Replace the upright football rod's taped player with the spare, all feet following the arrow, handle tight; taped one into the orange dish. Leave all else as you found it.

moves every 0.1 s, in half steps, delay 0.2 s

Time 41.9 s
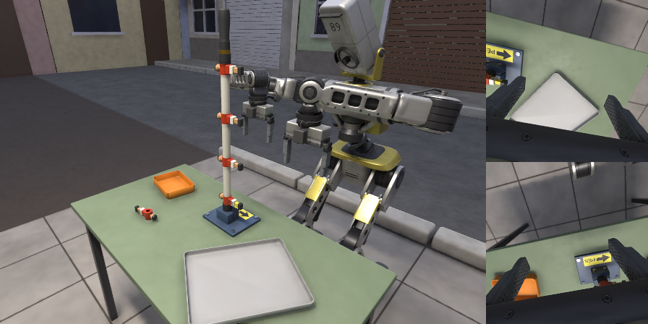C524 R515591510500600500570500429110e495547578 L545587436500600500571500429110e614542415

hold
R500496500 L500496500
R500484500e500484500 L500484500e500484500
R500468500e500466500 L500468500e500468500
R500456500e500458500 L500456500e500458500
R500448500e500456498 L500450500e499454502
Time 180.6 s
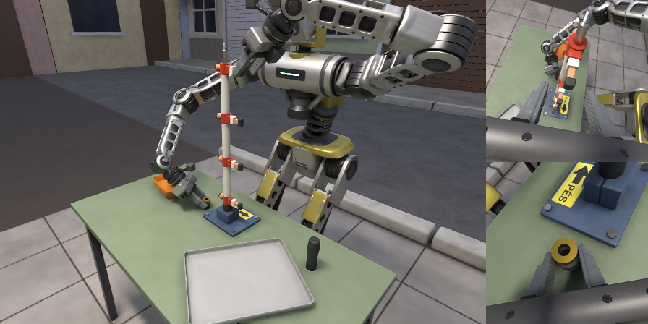C524 R469645480571570493490500400032e446564540 L504523443450571551571500570050e598505396

R500496500 L544540454503472485500
R500478500 L530548470502468483500
R500454500 L520548479502466483500
R500426500 L518548481504466483500
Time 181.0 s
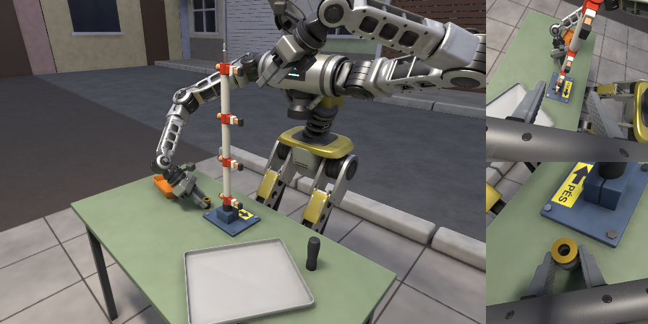C524 R469644480571570493490500400032e446563540 L518528429449573546562495578057e614512398

R500406500 L518548481504466484500
R500396500500502500500e481446531 L519548483504466484500
R500396500500504500500e483442531 L519548483504466483500
R501396498502508500500e489452531 L519548483502466483500
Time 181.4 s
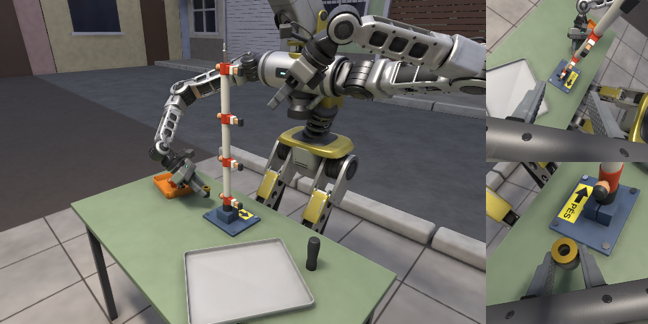C524 R469630480570571493490500400032e442556546 L522539425448578534539486591057e620515399

R503396497501510498500e494458534 L520548483502466483500
R501396498500512498500e496458536 L520548483504466484500
R501396498500516498500e498458535 L520548483504466484500
R503396497500516500500 L520548483502466483500
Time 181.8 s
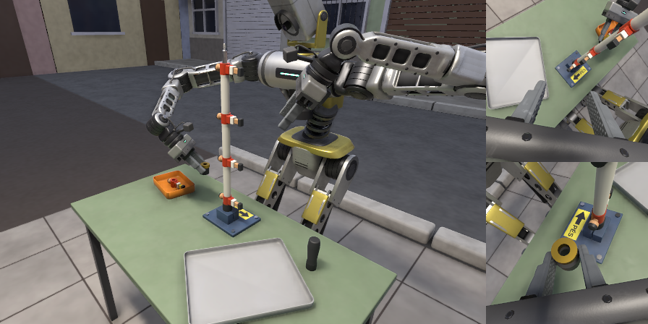C524 R470606479569571489484500401032e439544553 L526550421450584523512480597057e624518400

R503396497500516500500 L520548483502466483500
R501398496500518498500 L520548483504466484500
R501398496500518498500 L521548485504466484500e500500502
R503398497500516500500 L521548485504466483500
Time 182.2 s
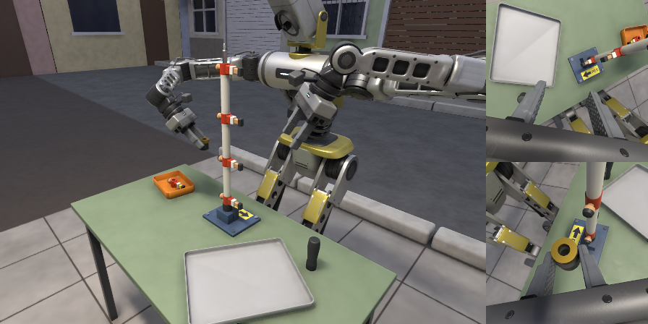C524 R470583479567571481472500404032e439536561 L531561417456589513483478596057e626521401

R503396497500516500500 L521546485502468483500
R501396496500518498500 L521548485503468485500
R501396496500518498500e504466509 L521548485504466484500
R501398498500518500500e504460501 L523548484504466483500
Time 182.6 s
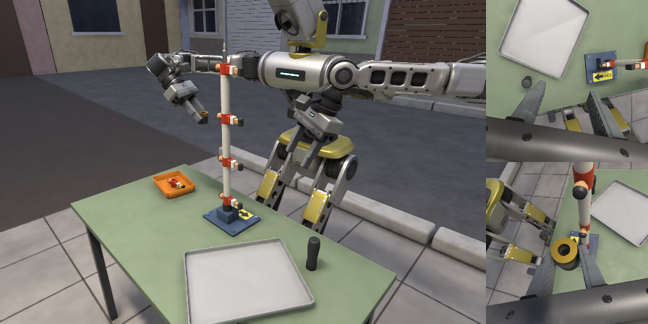C524 R471560478564571472460500408032e440529565 L536571414465594506457479588057e626521401

R501398496500518500500 L523546484502466483500
R501396496500516498500 L523546484503466485500
R501396498500516500500 L523548486504466484500
R503398497500518500500 L521548487504466483500
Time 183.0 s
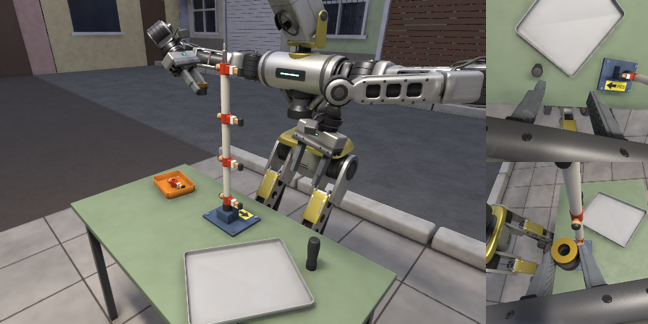C524 R471538477560571463447500415032e441521566 L540582410476597500433483573057e625523400

R503398495500518500500e507454486 L521546487504466483500
R504398493500516500500 L521548487503466485500
R513402486500516500500 L521556487503468485500
R533428465500514498500 L518576487503472487500
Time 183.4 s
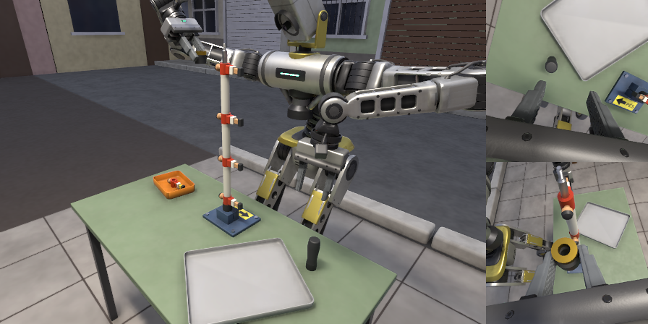C524 R471515477554571455436500423032e442512563 L545592407489599499415491552057e622524398

R552456444500510500500 L514590490502478491500
R565486430e508464449 L509580496501488496500
R568504432498502500500e508472451 L504558499
R555512447e505484460 L500528500
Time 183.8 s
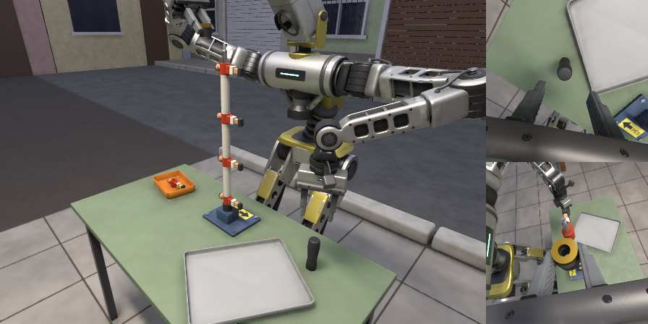C524 R478498470550571450429501430032e444502554 L549609404499600500405499533057e616527396

R537512464e503490470
R518506481e503496485 L500500500
Re501500496
hold
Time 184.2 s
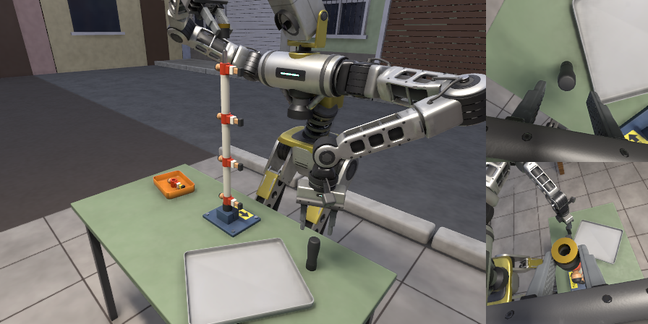C524 R490500458549571450428500430032e445497545 L550616404499600500405500531057e614529395

hold
R497500503505500505500 L498516500e497514497
R495500505513500511500 L498536500e491524498
R494498508519498518500 L500556500e483530496
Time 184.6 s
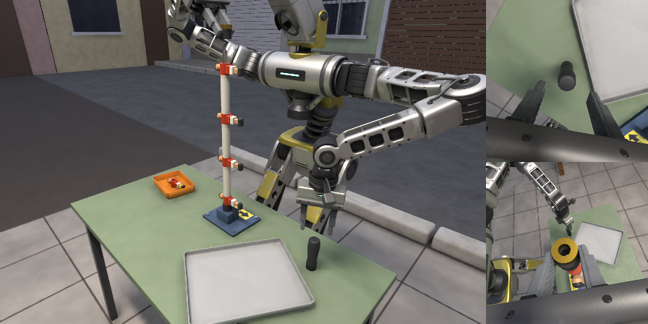C524 R491500457549571449428500430032e445497544 L550616404499600500405499531057e614529395

R492498510522498521500 L500568502500502498500e471528493
R492504508519500518500 L500564502e469524493
R495512505511500512500 L500550500500500500500
R499522502 L500536500
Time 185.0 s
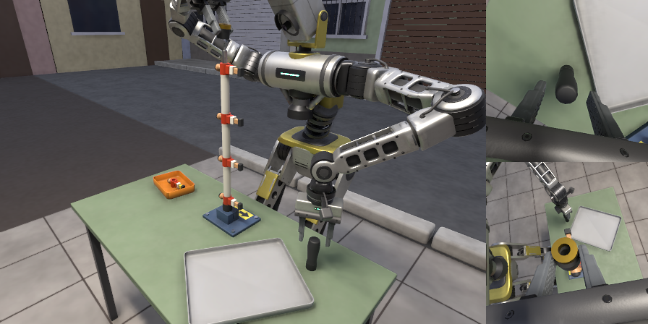C524 R489500458540582460429500430032e449492540 L550628405500600500405500532057e610535394

R500528500 L500526500
R498534500 L500516500
R498548500 L500508498500500500463
R498564499
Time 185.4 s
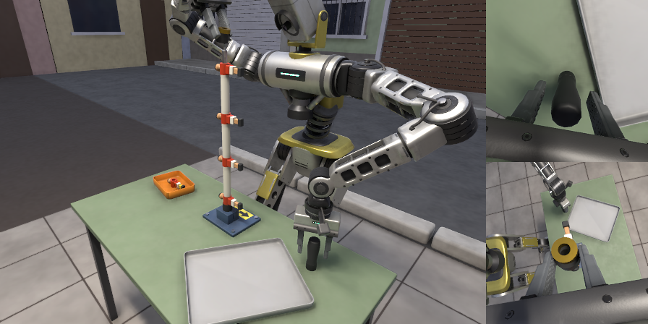C524 R489502459536586463429500430032e449491539 L550636405500600500405500532057e606539393

R501576498
R504578493 L500502500
R512558489
R512556489
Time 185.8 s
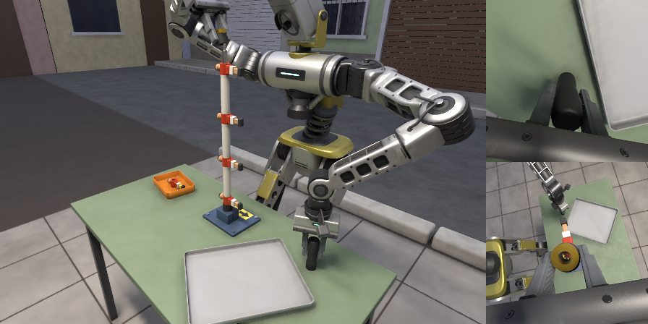C524 R487508461536584460428498431031e447494542 L549638405500600500405500532031e606539393

R515542484509498502500
hold
hold
hold
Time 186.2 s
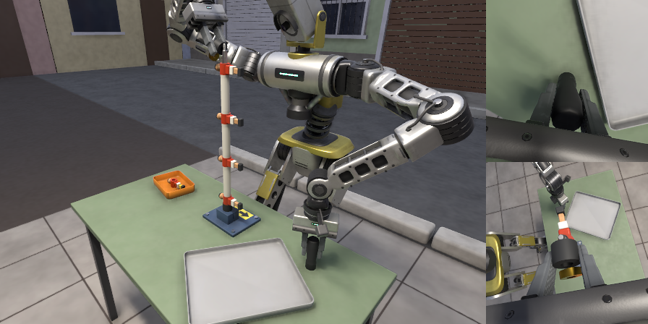C524 R486513461536585462428499430030e446497543 L549638405501600500405501532031e606539393

hold
hold
L503504495
L504506493
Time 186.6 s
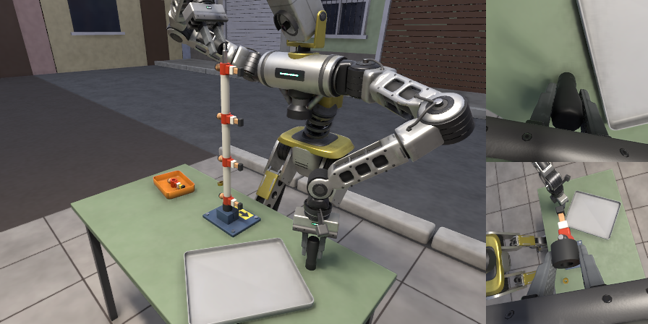C524 R486513461536585462428499431030e446497543 L549637405501600500405501532031e606539393

L503504495
hold
hold
hold
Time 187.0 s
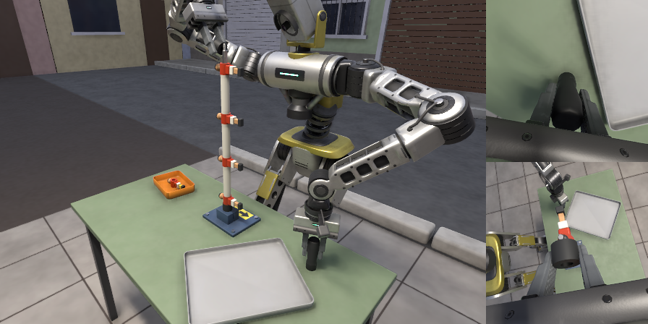C524 R486513461536585462428499431030e446497543 L550638405500600500405500532031e606539393

hold
hold
hold
hold
